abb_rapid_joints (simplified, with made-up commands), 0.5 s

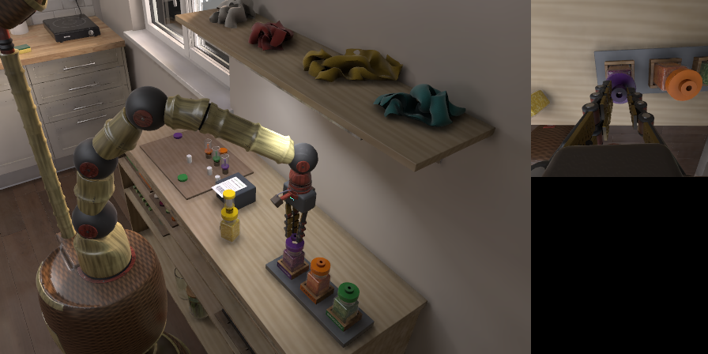R joints 39 12 23 79 0 66 -39, 504 -384 178, 0 0 -100, -1 -100 0, 23. Torso joints 130. Base. Camera -174 -1080 1112, 50 63 -60, 79 -61 2
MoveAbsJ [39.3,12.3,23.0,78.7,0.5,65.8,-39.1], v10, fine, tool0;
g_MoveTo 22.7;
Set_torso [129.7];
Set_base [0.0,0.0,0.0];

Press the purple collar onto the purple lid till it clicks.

MoveAbsJ [39.4,12.5,23.4,79.0,0.6,64.9,-39.2], v20, fine, tool0;
g_MoveTo 12.1;
Set_base [0.1,-0.1,0.0];
